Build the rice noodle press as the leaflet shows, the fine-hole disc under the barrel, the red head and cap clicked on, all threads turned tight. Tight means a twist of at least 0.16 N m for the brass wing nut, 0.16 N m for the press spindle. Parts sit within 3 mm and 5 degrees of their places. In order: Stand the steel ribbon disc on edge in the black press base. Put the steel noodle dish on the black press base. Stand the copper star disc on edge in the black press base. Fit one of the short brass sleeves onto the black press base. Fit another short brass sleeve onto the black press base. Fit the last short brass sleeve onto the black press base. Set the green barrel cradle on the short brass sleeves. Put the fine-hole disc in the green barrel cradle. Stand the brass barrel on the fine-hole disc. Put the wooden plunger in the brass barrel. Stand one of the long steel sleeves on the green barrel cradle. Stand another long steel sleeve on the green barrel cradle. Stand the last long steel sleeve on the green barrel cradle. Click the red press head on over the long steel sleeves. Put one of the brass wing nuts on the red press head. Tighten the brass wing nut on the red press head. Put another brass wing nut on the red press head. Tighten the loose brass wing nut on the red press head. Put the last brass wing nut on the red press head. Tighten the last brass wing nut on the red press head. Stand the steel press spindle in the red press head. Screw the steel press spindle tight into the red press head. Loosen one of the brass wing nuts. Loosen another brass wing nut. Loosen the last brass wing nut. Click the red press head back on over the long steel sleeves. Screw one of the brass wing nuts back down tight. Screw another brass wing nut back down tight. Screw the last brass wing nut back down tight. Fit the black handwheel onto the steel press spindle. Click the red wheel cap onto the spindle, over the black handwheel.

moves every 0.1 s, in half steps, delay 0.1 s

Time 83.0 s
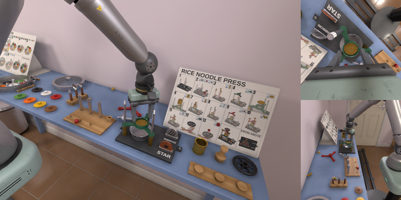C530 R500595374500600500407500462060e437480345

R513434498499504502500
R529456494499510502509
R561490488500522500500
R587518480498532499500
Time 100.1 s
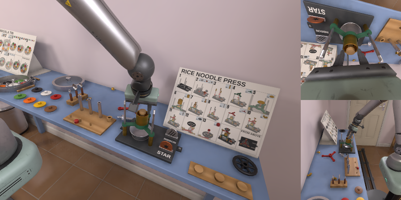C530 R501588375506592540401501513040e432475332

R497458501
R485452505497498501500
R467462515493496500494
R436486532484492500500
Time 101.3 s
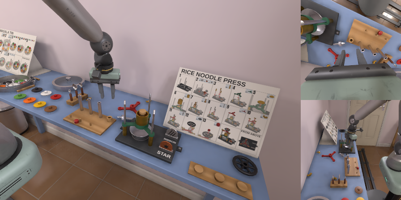C530 R459587395502600508400502494034e411469340

R467538515492496502500
R487526506
hold
hold
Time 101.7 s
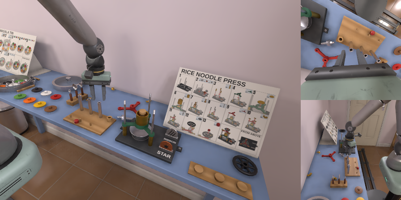C530 R449594400500600500401500489034e413471347

R501500498
hold
hold
hold
R500516500
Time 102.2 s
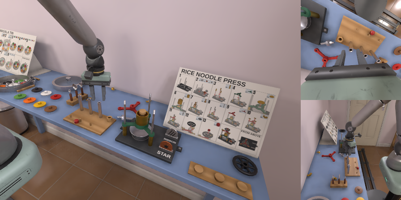C530 R449594399500600500401500489034e413471347

R500534500
R500544500
R500544500
R500536500
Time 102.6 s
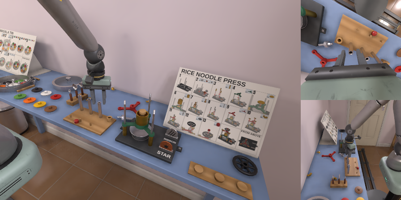C530 R449600399500600500401500489034e416473351

R500524500
R500510500
hold
R500500500
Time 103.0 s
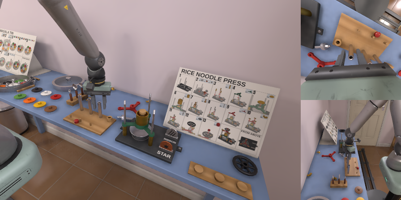C530 R449606399500600500401500489034e419475354

R500500500500500500466
hold
hold
hold
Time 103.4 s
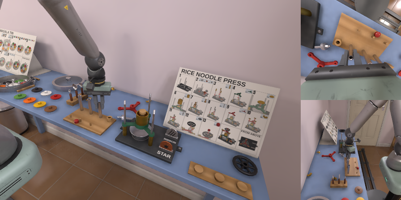C530 R449606399500600500401500489015e419475354

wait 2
R500480500
R501456498500498500500
R511432490500492500500
R526418481500484500500
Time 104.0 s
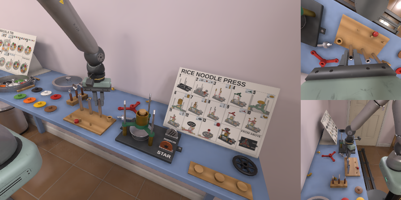C530 R449600399500600500401500488015e416473351

R546412462500470500500
R564414448500456500500
R572416443500452500500
R572418443500452500500
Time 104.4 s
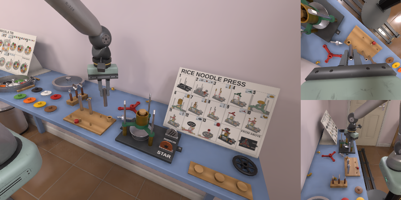C530 R461580390500600501407500463015e410468339

R570416442498452499500
R572418443498452499500
R563428450499456502500
R554444458499464502500
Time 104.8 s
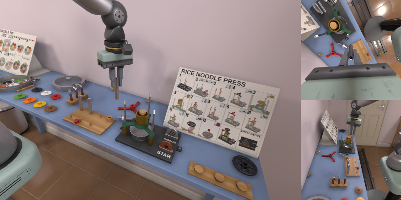C530 R476562377500600501426501432015e407467332

R536476471498474499500
R522504483498486499500
R511512493500494500500
hold
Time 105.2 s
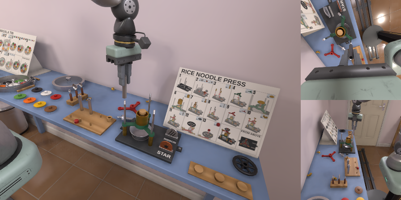C530 R483558372500600500439500421015e409467331

R498502499
hold
hold
hold
R500508500
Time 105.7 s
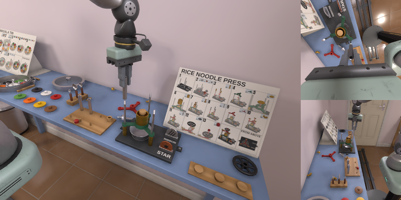C530 R483559371500600500439500421015e409467331

R499514502
R499516502
R500514500
hold
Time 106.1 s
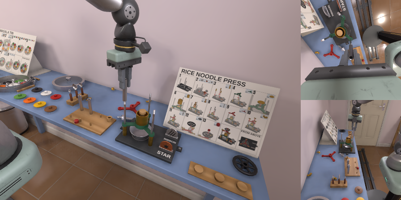C530 R483561372500600500439500421015e410467332

hold
hold
R500520500
R500544500
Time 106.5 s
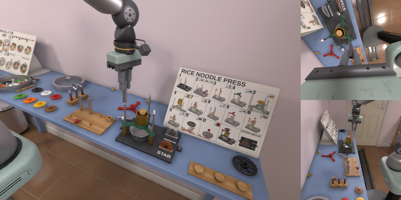C530 R483562371500600500439500421015e410468332

R502566501
R500578500e537510513
R500580500e539512512
R500574500e536514515
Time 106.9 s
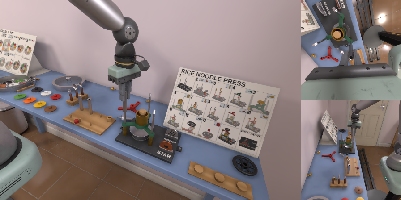C530 R483576372500600500439500421015e416469335

R500554500e528512512
R500532500
R500516500
R499508502500500500513
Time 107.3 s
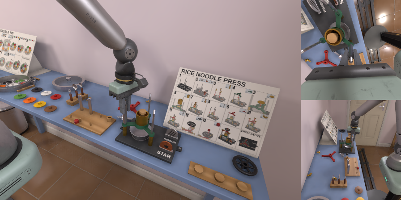C530 R483588371500600500439500421015e423472337

R500502500
hold
hold
hold
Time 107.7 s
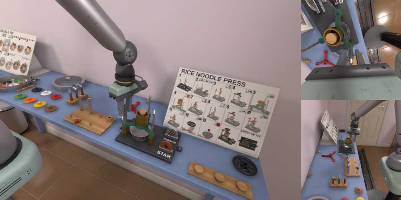C530 R483589371500600500439500421028e423472337

hold
R500480500
R500458500
R497440501
R492434505500496500500
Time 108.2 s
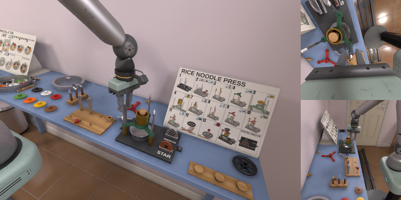C530 R483583371500600500439500421028e421471336

R474454519500486500500
R451486534500478500506
R428512550498468499500
R414524560500460500500
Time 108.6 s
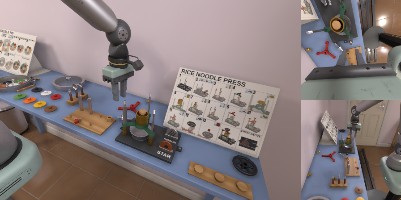C530 R475576377500600500449500414034e413468334

R409530564500458500500
R408532563500460500500
R406532562500458500500
R408532563501458503500
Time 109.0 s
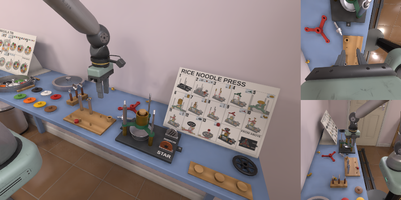C530 R455583391501600500479500402034e409468337

R412532561501460503500
R419532556500464500500
R444536538500476500500
R471538520502488501500
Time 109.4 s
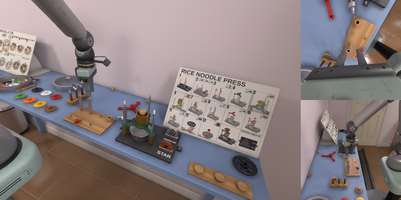C530 R437590404501600500507500400034e409469343

R491526506
hold
R503502499500500500500
R503500499
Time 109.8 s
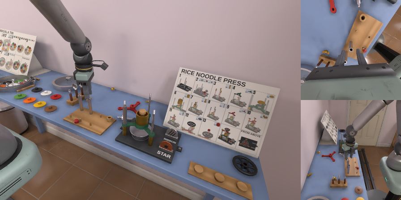C530 R435594405500600500511500401034e411471347

R500500500
hold
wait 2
R500516500
R500532500e523510516
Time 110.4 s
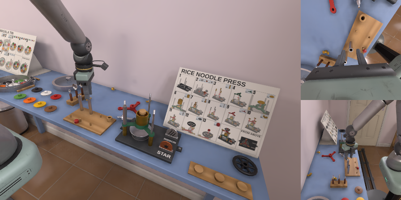C530 R435594405500600500511500401034e411471347

R500544500
R501544498
R500536500
R500522500
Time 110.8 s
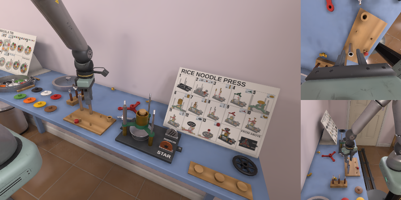C530 R435603405500600500511500401034e416474352

R500510500
hold
hold
R500500500500500500466
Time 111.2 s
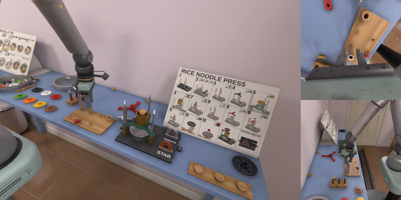C530 R435606405500600500511500401034e418475354

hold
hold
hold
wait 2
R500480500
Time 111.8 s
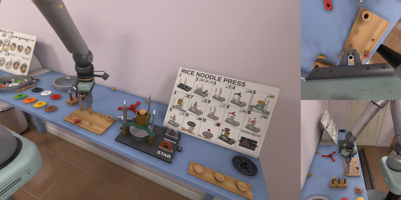C530 R435606405500600500511500401015e418475354

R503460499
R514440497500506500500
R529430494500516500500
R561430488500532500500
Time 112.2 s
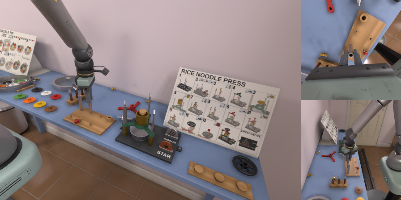C530 R436598405500600500509500400017e414472349

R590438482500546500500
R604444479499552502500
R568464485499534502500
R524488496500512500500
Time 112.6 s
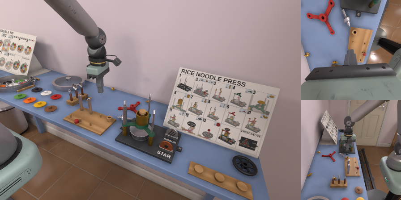C530 R454584401500600500478500403000e413470343

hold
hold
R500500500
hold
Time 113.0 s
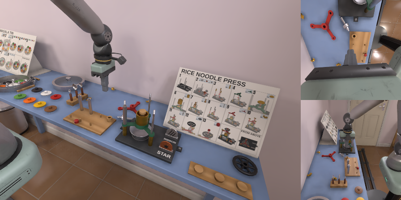C530 R457582401500600500472500404000e413470342

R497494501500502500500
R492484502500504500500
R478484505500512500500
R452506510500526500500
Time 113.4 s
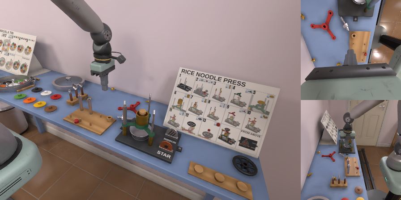C530 R456581401500600500471500404000e412470342

R429532513500536500534
R415546516500542500500
R421550515500540500500
R450550509500528500500
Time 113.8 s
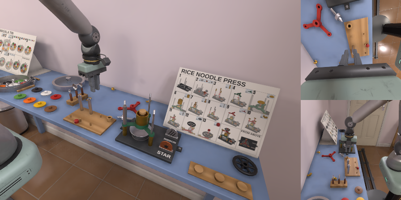C530 R442586404500600500448500415031e408469343

R477540503500514500500
R495522501
hold
R500502500
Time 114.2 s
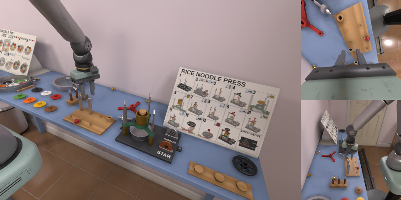C530 R435594405500600500437500422034e409470348

hold
hold
R500516500
R502532501
R502542501
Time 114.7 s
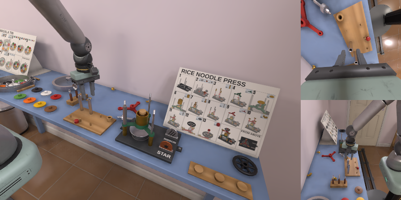C530 R435596405500600500437500422034e410471349

R500544500
R500536500
R500524500
hold
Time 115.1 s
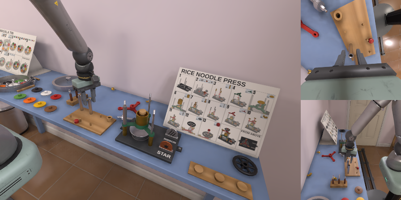C530 R435605406500600500437500422034e414474355

R500502500
hold
R500500500500500500466
hold
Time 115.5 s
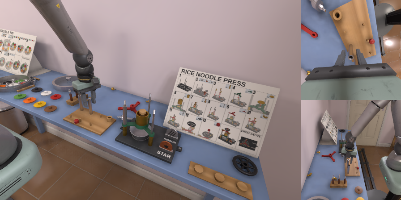C530 R435606405500600500437500422034e414474356

hold
hold
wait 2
R500480500
R503460499
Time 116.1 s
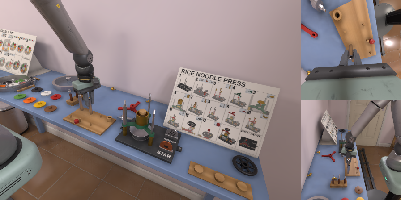C530 R435606405500600500437500422015e414474356

R514440497500502500500
R532430494500506500500
R561430488500512500500
R589438481500518500500
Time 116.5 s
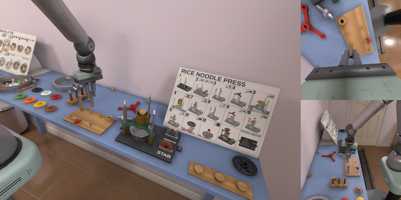C530 R440592404500600500435500424015e410471348

R603442481499520502500
R604442479500520500500
R604442479500522500500
R604442479498522499500e530506493
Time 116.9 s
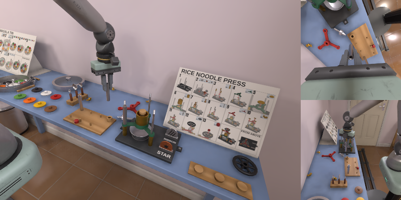C530 R462579400500600501424500435015e412470343

R606442480498520499500
R605444477500520500500
R604442479501520498500
R601444480501520498500
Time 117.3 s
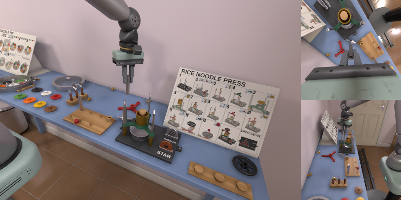C530 R485566395499600500414499448015e419472343

R593450482500520500500
R580460483500516500500
R557488488499510497500
R530512493499506497500
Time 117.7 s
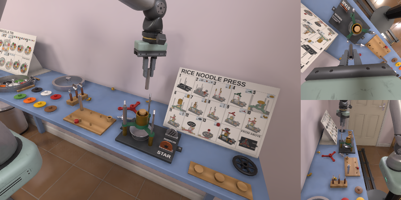C530 R504556390500600500408500460015e428476345

R513516498
hold
R500502500
hold
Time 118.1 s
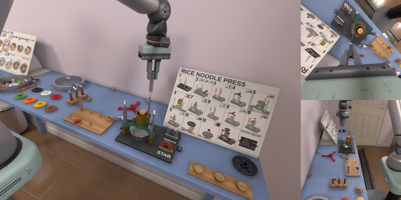C530 R507558390501600500408501462015e431477346

hold
hold
R499508502
R499516502501500503500
R500516500
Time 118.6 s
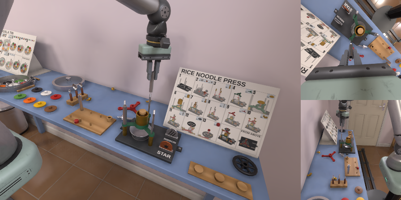C530 R507559390501600500408501462015e431477346

R501512498
R498506499
hold
R500500500
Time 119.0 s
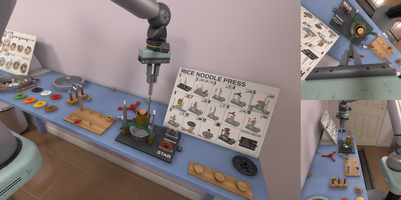C530 R507562390499600500408499462015e432478346

hold
R500504500
R500520500
R500540500
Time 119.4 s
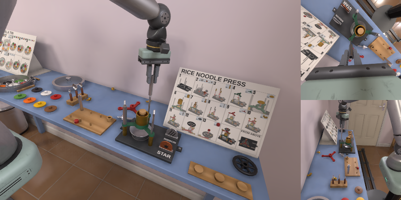C530 R507563390499600500408500462015e432478346

R500564500
R500580500
R500582500
R497572501e523516509
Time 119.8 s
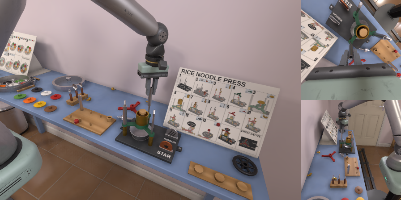C530 R507578390499600500408499462015e436481349

R498552499e519512504
R498534499e512510503
R500518500
R500508500500502500513
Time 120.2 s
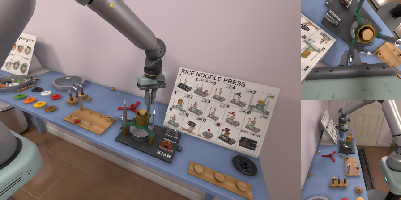C530 R507589390500600500408500462015e440484350

hold
hold
hold
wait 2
R500478500
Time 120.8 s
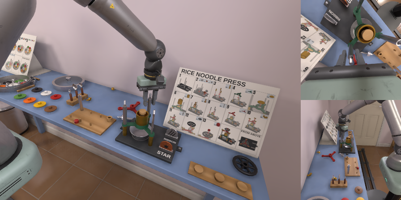C530 R507589390500600500407500463028e440484351

R499454502
R495432501500498500500
R486424503
R454438510500496500500
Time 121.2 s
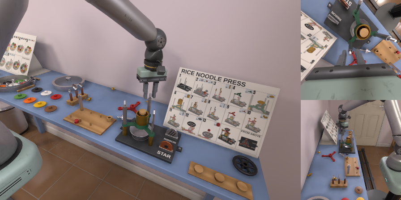C530 R506578390500600500408500462028e437481349

R419460518500494500506
R395474527500492500500
R385482528499490502500
R382488529499490502500
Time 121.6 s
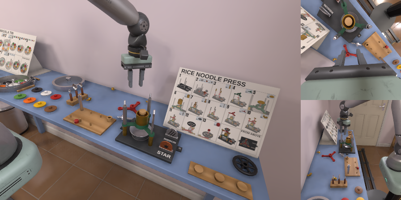C530 R488570395500600501410500457034e424474345

R380492528500490500500
R380496528500490500500
R382504529499492502500
R384518530499492502500
